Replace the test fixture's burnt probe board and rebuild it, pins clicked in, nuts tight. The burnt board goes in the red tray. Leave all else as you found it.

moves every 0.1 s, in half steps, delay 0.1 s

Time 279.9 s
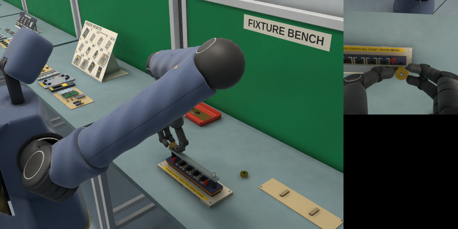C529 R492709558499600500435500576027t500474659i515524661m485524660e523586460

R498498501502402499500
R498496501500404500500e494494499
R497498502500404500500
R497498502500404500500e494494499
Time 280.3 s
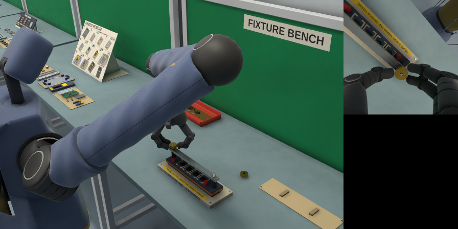C529 R492709558499600500400499504027t500474659i515524661m485524660e521583461

R498498501500404500500
R497496502502404499500e494492499
R497498502502402499500
R497498502500404500500e494492502
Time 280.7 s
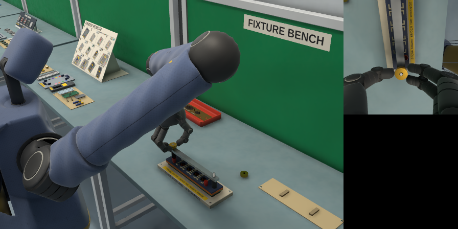C529 R492709559499600500417499444027t500474659i515524661m485524660e520581461

R497498502500404500500
R496496501502404499500e493492498
R496496501502402499500
R496498501500404500500e493492500
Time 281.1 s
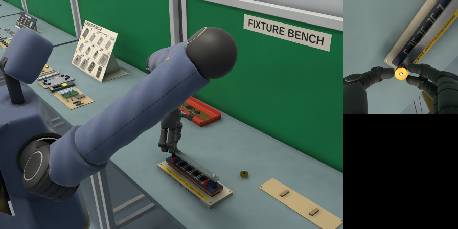C529 R492709559499600500475500403027t500474659i515524661m485524660e518579462

R496498501500404500500
R497498500500404500500e494492499
R497498500500404500500
R497498500500404500500e494492499
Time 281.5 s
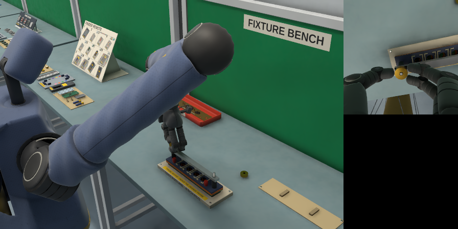C529 R491709559499600500545500411027t500474659i515524661m485524660e516577462

R497498500502402499500
R497496500502404499500e492492496
R496496498500404500500
R497498500500404500500e494492499
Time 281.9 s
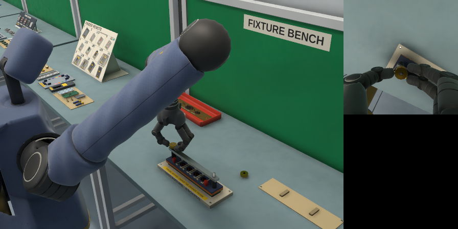C529 R491709558500600500596500471027t500474659i515524661m485524660e514574462

R497500500500402500500
R497498500500406500500e494494499
R497498500500420500500
R497498500500438500500
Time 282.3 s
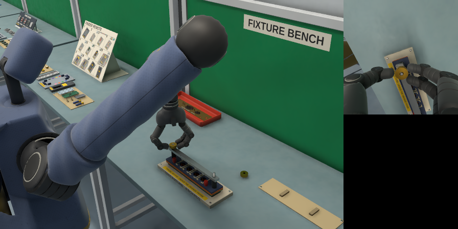C529 R491709558499600500593501538027t500474659i515524661m485524660e512572463

R498500501500466500500
hold
hold
hold
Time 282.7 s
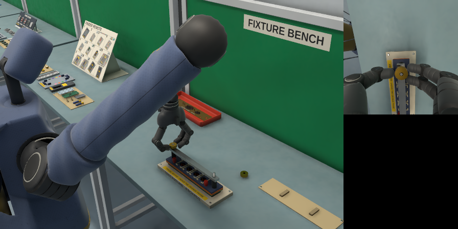C529 R491710558499600500586501551027t500474659i515524661m485524660e513572463

R496496501500504500500t500505500i500494499m500495500
R497496500500508500500
R497498500500512500500t500505500m500495500e499500498
R498498501500518500500t500499500i500499500m500500499
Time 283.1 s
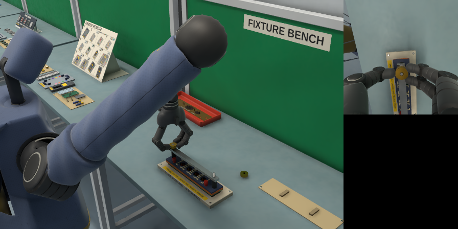C529 R491710558499600500588501548020t500478659i515520660m485520660e513572463

R498498501499536498500t500501498i500498499m500499499
R498498501499554498500t500504497i500496498m500497498
R497498502500574500500t500506497m500496498e509512496
R498498501500590500500t500506497i500496498m500496498
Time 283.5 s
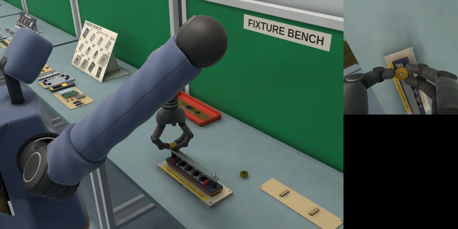C529 R491710559499600500599501510018t500478658i515519660m485519659e513573463

R498496501500596500500e511512494
R498496501500598500500t500507497i500494498m500496499
R498496501500596500500m500496499e511512494
R498498501500596500500
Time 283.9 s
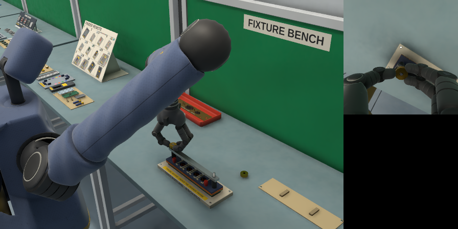C529 R491710559499600500581501442017t500478658i515518660m485518659e515575462

R498498501499598498500m500496499e509512496
R500496500499596498500
R500496500500596500500e510512493
R500498500500598500500
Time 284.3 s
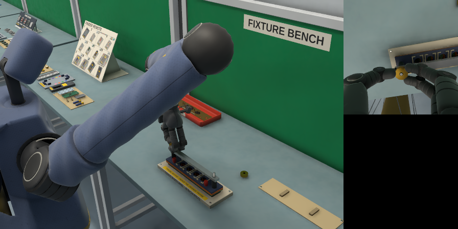C529 R492710559499600500523500403017t500478658i515518660m485518659e517578462

R499498498500598500500e511514494
R499498498500596500500
R499498498500596500500e510514493
R499498498500596500500
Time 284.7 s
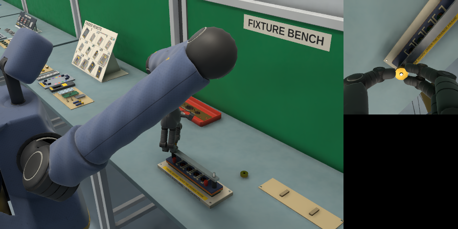C529 R492710559499600500461500408017t500478658i515518660m485518659e518579462

R499496498499598498500e509512496
R498498497500598500500
R498498497500596500500e508512494
R498496497500596500500
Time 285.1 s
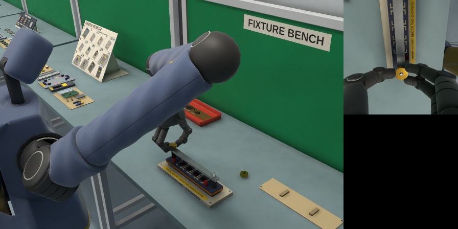C529 R492710559499600500409500458017t500478658i515518660m485518660e520582461

R496496498500598500500e506510495
R496498498500596500500
R496496498500596500500e506512495
R496496498500598500500
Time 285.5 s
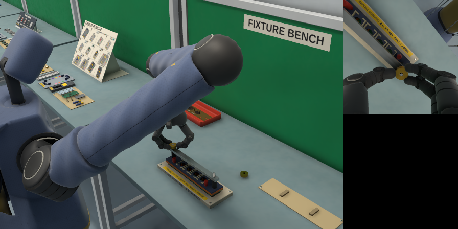C529 R492710558499600500407499537017t500478658i515518660m485518660e522584461

R496496498500598500500e508512497
R496498498498596501500
R494498499498596501500e508510497
R494496499500596500500m500495497
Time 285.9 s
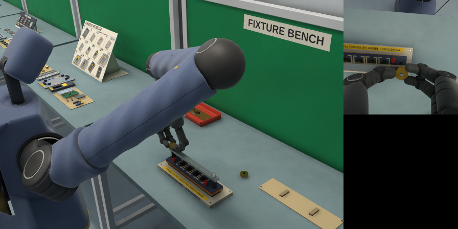C529 R492710558499600500447499585017t500479658i515518660m485518660e523586460

R494496499499596498500e505510496
R496496501499596498500
R496496501500596500500e508512497
R496496501500594500500
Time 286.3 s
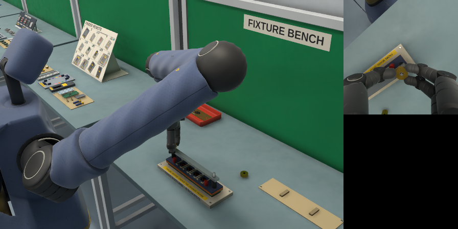C529 R492710558499600500525500597017t500479658i515518660m485518659e524588460

R496496501500582500500e506508498
R496496501500562500500
R496496501500534500500
hold
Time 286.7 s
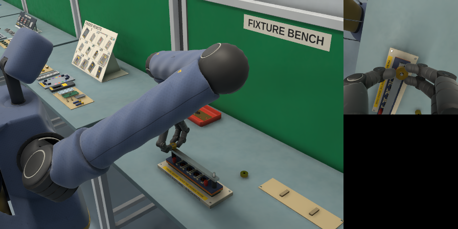C529 R491710558499600500565501576017t500479658i515518660m485518659e525589461

hold
Rt500504498i500497499m500497499
R497496500500496500500t500502499i500498499m500498499
R497496500500494500500t500499500i500499500m500499500
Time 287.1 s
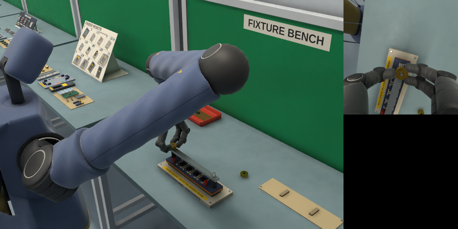C529 R491710558499600500565501576018t500479658i515519660m485518660e525589460

R497496500500488500500t500498500i500501500m500501500
R497496500499480498500t500497500i500502500m500503500
R497496500499464498500t500496500i500504500m500504500e497496500
R498496501500446500500t500498499i500503499
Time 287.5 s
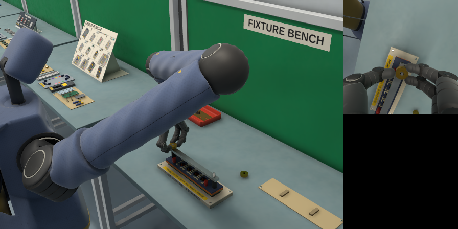C529 R491710558499600500556501583022t500476659i515521661m485521660e525589460

R498496501500426500500m500502499e497496492
R500498500500412500500
R498498501500406500500t500500501i500501500m500501500e496494495
R498498501500402500500t500500501
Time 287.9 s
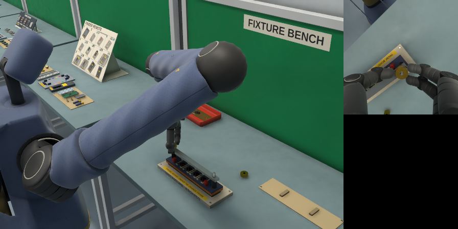C529 R492709558499600500493500600026t500474658i515523660m485523659e524587460

R498498501502402499500e495492496
R498498501502404499500
R498496501500404500500e496492498
R498498501500404500500
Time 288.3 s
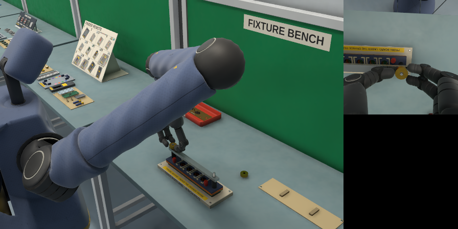C529 R492709558500600500435499576027t500474659i515524660m485523659e523585460

R498498501500404500500e494494499
R498498501500404500500
R497496502500404500500e494492499
R497496502500402500500
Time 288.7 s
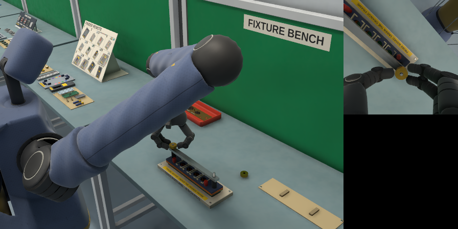C529 R492709558499600500400499505027t500474659i515524660m485523659e521583461

R497498502502402499500e494492499
R498498501502404499500
R497498502500404500500e494492499
R497498502500404500500
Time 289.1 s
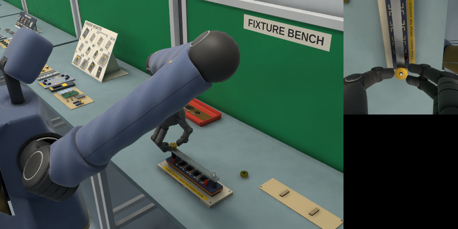C529 R492709559499600500422499437027t500474659i515524660m485523659e519581461

R497498502500404500500e494492499
R496496501502404499500
R496496501502404499500e494492499
R496498501500402500500
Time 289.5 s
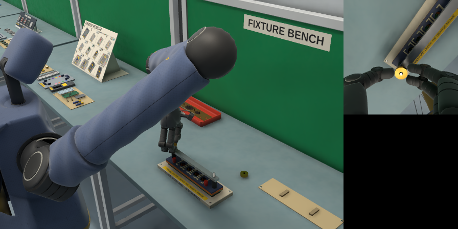C529 R492709559499600500474500403027t500474659i515524660m485523659e518579462

R496498501500404500500e494494502
R497498500500404500500
R497498500500404500500e493492498
R497498500500404500500
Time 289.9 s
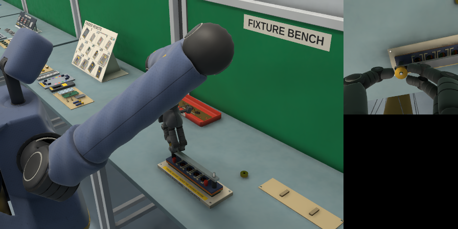C529 R491709559499600500545500411027t500474659i515524660m485523659e516577462

R496496501502404499500e493492498
R496496498502404499500
R496498498500404500500e493492498
R497500500500402500500
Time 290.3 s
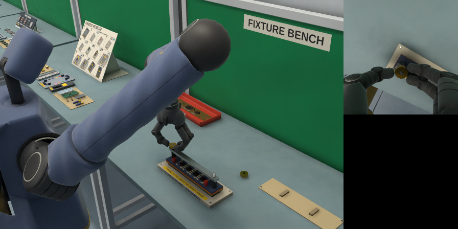C529 R491709558500600500596500471027t500474659i515524660m485523659e514574462

R498498501500402500500e494494499
R497498500500408500500
R497498500500420500500e494494499
R499500498500438500500
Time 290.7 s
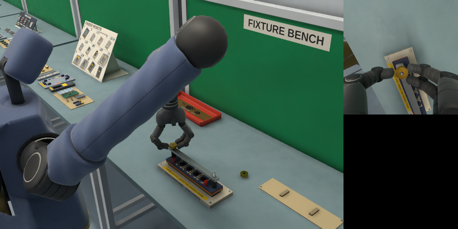C529 R491709558499600500595501531027t500474659i515524660m485523659e513573463

R498498501500466500500
hold
hold
R497498500t500501500i500499500
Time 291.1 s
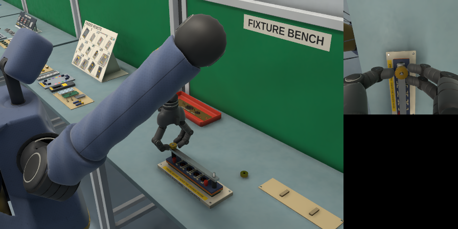C529 R491710558499600500586501551027t500474659i515524660m485523659e512572463

R497498500500504500500t500506500i500495500m500496501
R497498500500508500500
R498498501500512500500t500501500i500495500m500495500
R497498502500518500500t500500499i500499499m500499499
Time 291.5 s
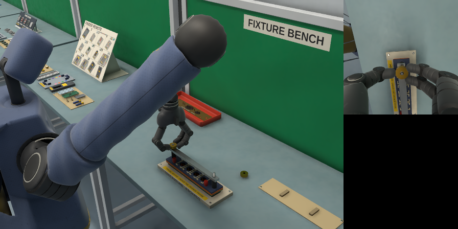C529 R491709558499600500588501548021t500478659i515521660m485521661e512572462

R497498502500536500500t500503497i500497498m500498498e503504500
R496498501499554498500t500507496i500496497m500496497
R496498501499574498500i500496498m500495498
R498498501500590500500t500506498i500495499e512514496
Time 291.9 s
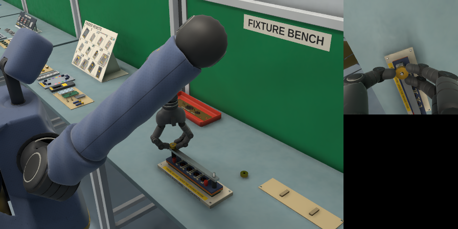C529 R491710558500600500598500518018t500479657i515520659m485520659e513572463

R501496502500596500500i500495498
R498496501500596500500t500506498m500496499e509512496
R498498501500596500500
R500498500500596500500e511514494
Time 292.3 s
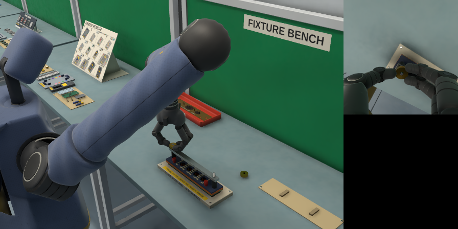C529 R491710559499600500581501442017t500479658i515519659m485519659e515575463

R500498500500598500500
R500498500499598498500e511512494
R500498500499596498500
R499498498500596500500e508512494
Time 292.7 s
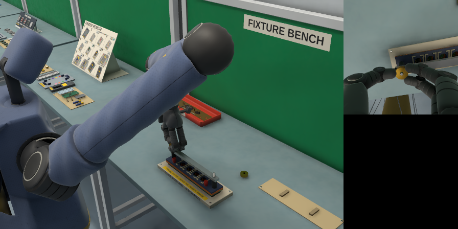C529 R491710559499600500531500405017t500479658i515519659m485518659e516577462

R499498498500596500500
R499498498500598500500
R499498498500596500500e511514494
R498498497499596498500
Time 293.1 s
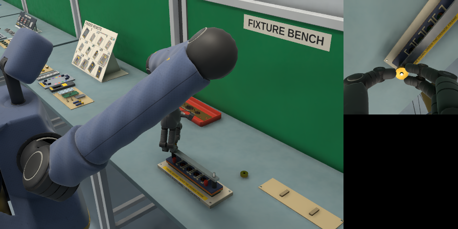C529 R492710559499600500452500412017t500479658i515519659m485518659e519580462

R498498497499596498500e508512497
R498498497500596500500
R498496497500598500500e508514491
R498498497500598500500
